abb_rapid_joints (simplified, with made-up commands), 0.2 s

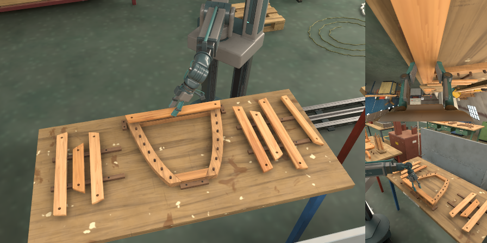R joints -23 88 24 24 -28 -75 68, 606 118 71, 38 -33 -86, 65 76 0, 45. Torso joints 599. Base. Camera 1467 807 1156, -55 -41 -73, -59 81 0
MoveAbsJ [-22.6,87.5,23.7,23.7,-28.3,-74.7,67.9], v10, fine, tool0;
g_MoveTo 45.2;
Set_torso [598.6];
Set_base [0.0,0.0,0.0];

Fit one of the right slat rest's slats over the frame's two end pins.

MoveAbsJ [-22.7,86.9,23.6,23.6,-28.4,-74.2,68.3], v30, fine, tool0;
g_MoveTo 35.7;
